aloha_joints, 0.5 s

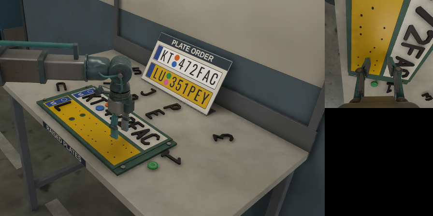R joints 38 90 97 97 0 -90 -143, 565 -403 52, 0 1 -100, 96 26 0, 44. Torso joints 663. Camera -6 -1157 710, 61 60 -51, 73 -68 7
[0.666, 1.565, 0.097, 0.097, 0.008, -1.568, -2.505, 0.46, 0.663]

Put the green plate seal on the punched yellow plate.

[0.797, 1.560, 0.148, 0.148, 0.001, -1.560, -2.630, 0.46, 0.663]
